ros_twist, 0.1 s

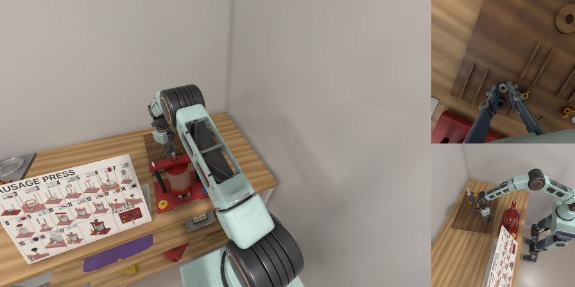R 651 123 36, 0 0 -100, 70 -71 0, 23. Base. Camera -4 106 710, 67 -25 -70, -36 -93 0

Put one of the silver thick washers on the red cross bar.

twist: {linear: {x: -0.025, y: -0.013, z: 0.109}, angular: {x: 0.00, y: 0.00, z: -0.17}}
gripper: {position: 0.019}
cmd_vel: {linear: {x: 0.000, y: 0.000}, angular: {z: 0.00}}
